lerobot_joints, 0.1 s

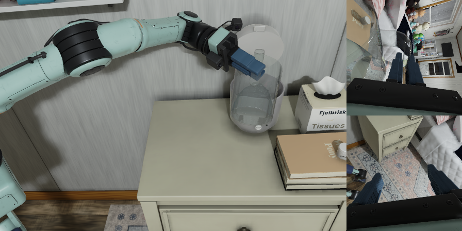R joints -28 3 -16 97 29 63 61, 346 -37 397, 11 74 -67, 87 25 42, 94. L joints 41 46 -66 64 129 94 138, 307 719 288, 98 3 -22, 21 -40 89, 13. Torso joints 247. Camera 624 232 645, -61 46 -64, 66 75 -10
{"right_j1.pos": -28.1, "right_j2.pos": 3.3, "right_j3.pos": -15.6, "right_j4.pos": 96.6, "right_j5.pos": 28.8, "right_j6.pos": 62.7, "right_j7.pos": 60.7, "right_grip.pos": 100, "left_j1.pos": 41.3, "left_j2.pos": 46.1, "left_j3.pos": -65.8, "left_j4.pos": 64.5, "left_j5.pos": 129.1, "left_j6.pos": 94.0, "left_j7.pos": 137.8, "left_grip.pos": 14, "t1.pos": 247.0}

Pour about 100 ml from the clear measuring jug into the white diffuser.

{"right_j1.pos": -28.0, "right_j2.pos": 3.3, "right_j3.pos": -15.7, "right_j4.pos": 96.6, "right_j5.pos": 28.8, "right_j6.pos": 62.7, "right_j7.pos": 60.7, "right_grip.pos": 100, "left_j1.pos": 41.2, "left_j2.pos": 46.0, "left_j3.pos": -65.9, "left_j4.pos": 64.6, "left_j5.pos": 129.1, "left_j6.pos": 94.1, "left_j7.pos": 137.6, "left_grip.pos": 0, "t1.pos": 247.1}
